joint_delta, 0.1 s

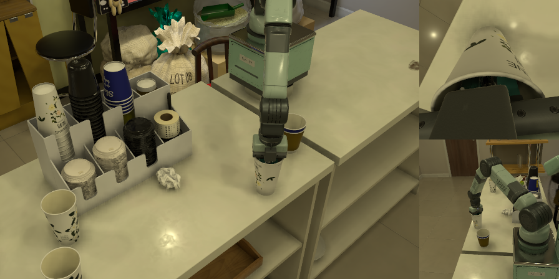R joints 47 58 1 87 -1 35 -1, 375 -424 74, -1 0 -100, -69 -72 0, 22. Camera 1023 -1235 1032, -58 52 -63, 67 74 0

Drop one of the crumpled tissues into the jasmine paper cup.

R500500500500500500500503
